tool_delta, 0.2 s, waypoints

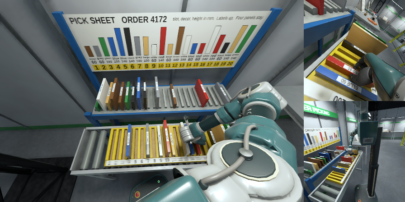R 289 744 258, 2 99 14, 100 -3 5, 3, tips 15 36 124, 15 62 125, 7 45 62, -10 42 56, -22 42 51. Base. Head -26 52. Camera 1577, 0 79 61, 100 0 0

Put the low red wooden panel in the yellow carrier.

R499500500500500500497t505535481i508462479m500500500r499500501l500500500 B500500500 E501499
